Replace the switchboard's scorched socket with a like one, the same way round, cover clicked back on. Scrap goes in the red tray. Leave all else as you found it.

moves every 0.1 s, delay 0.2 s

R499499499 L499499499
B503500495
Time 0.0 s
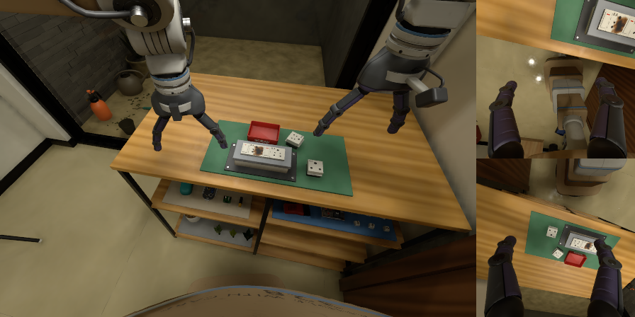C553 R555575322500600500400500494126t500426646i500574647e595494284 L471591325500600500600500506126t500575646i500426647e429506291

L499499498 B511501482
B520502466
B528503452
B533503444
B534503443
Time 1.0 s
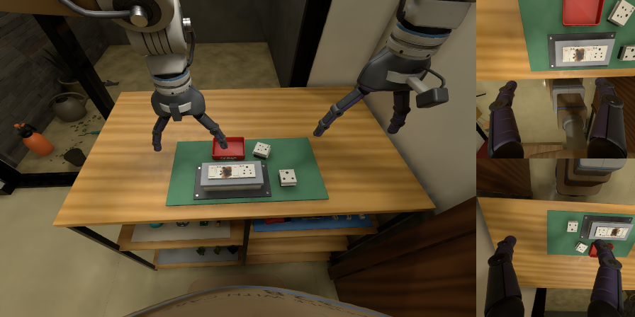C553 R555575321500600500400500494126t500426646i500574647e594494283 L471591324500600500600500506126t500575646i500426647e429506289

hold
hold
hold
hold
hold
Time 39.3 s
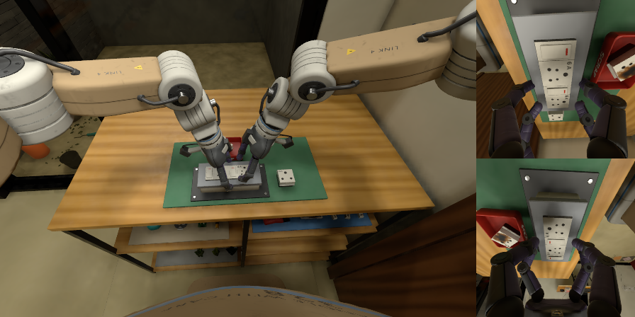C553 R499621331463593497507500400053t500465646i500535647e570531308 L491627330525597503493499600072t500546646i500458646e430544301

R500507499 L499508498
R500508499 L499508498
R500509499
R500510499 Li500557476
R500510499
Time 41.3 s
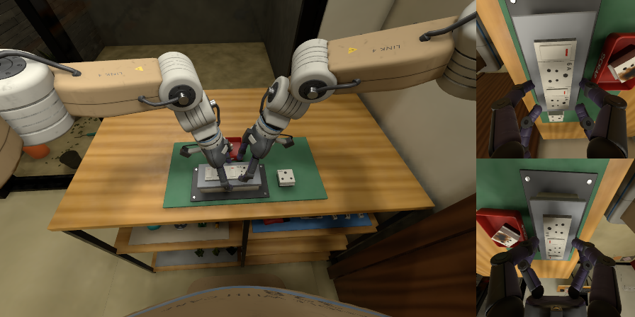C553 R499619331462593497507500400054t500465646i500535647e571530308 L491627330525597502493500600072t500547646i500458646e430544301

R538472487 L500487498t500514500i500485500
R542479486 L498478497t500509500
R537484488 L487470495i500491500e484480500
R525490491 L474468491
R512494494 L461470488
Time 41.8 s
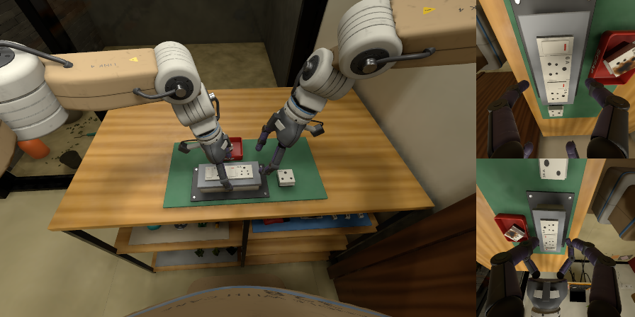C553 R514605327462593498507501400054t500464646i500535647e587519303 L491621330525597503493499600098t500559646i500444647e429541301

L455476486e458480491
L453478485e456479487
L456480485e460484485
L465484488
L476488491
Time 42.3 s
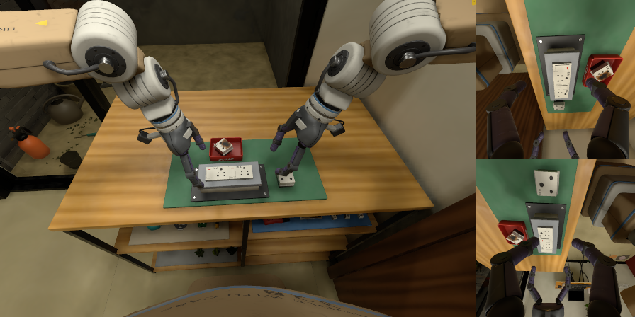C553 R521603325463593498507500400054t500464646i500535647e594518300 L472608324525597504493498600100t500559646i500442647e408530297

L487493495
hold
hold
hold
hold
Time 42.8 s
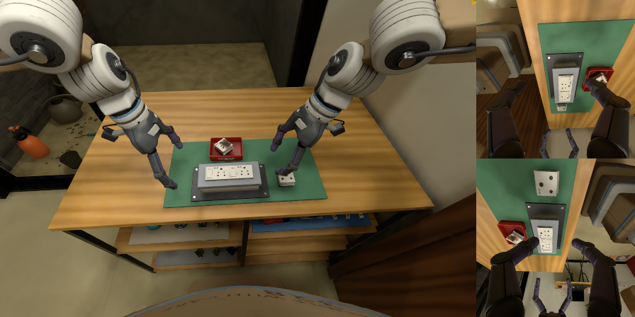C553 R521603325463593497507500400054t500464646i500535647e594518300 L461602321525597503493499600100t500559646i500442647e397527292

hold
hold
L501499498
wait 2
L500499499
hold
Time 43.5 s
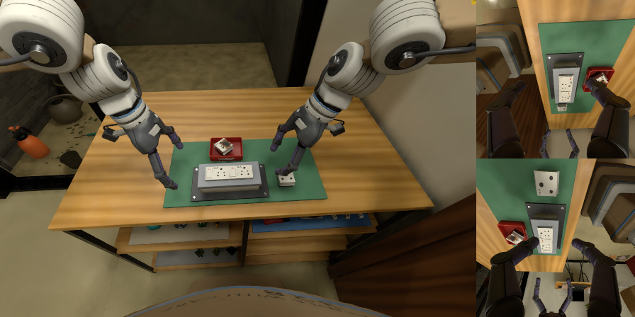C553 R521603325463593497507500400054t500464646i500535647e594518300 L461602320525597503493499600100t500559646i500442647e398527292

hold
hold
hold
hold
hold
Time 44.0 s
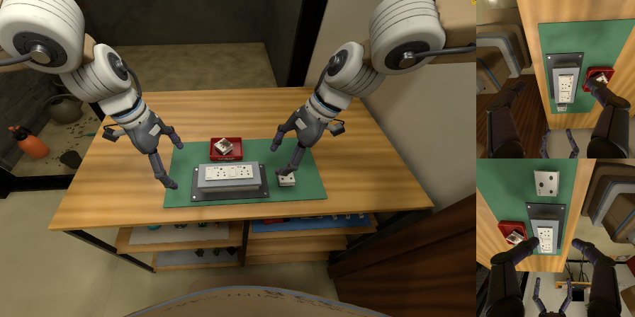C553 R521603325463593497507500400054t500464646i500535647e594518300 L461603321525597503493499600100t500559646i500442647e398527292

hold
hold
hold
hold
hold
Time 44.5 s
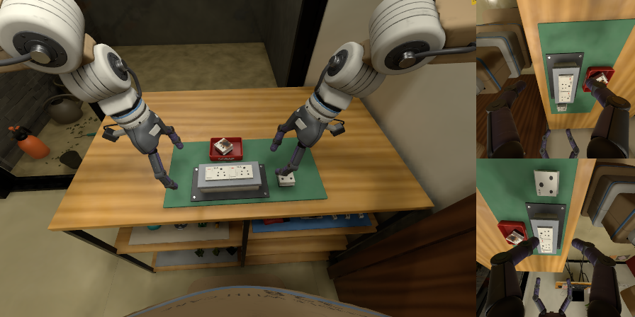C553 R521603325463593497507500400054t500464646i500535647e594518300 L461603321525597503493499600100t500559646i500442647e398527292

done
